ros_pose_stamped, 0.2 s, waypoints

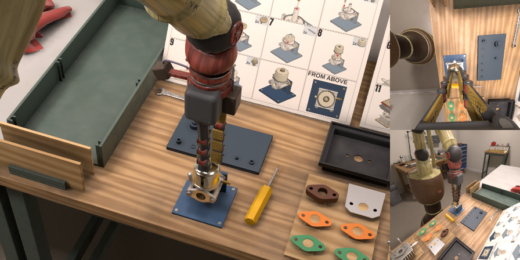R 546 -175 123, 0 -1 -100, 99 -12 0, 15. Base. Camera -183 -324 947, 68 16 -71, 25 -97 2
pose: {position: {x: 0.5459, y: -0.1748, z: 0.1229}, orientation: {x: 0.748, y: 0.663, z: -0.003, w: 0.001}}
gripper: {position: 0.0149}
base: {forward: 0.0000, left: 0.0000, turn_left: 0.000}

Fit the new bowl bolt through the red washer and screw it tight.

pose: {position: {x: 0.5455, y: -0.1749, z: 0.1227}, orientation: {x: 0.749, y: 0.663, z: -0.004, w: 0.001}}
gripper: {position: 0.0182}
base: {forward: -0.0001, left: -0.0001, turn_left: 0.000}
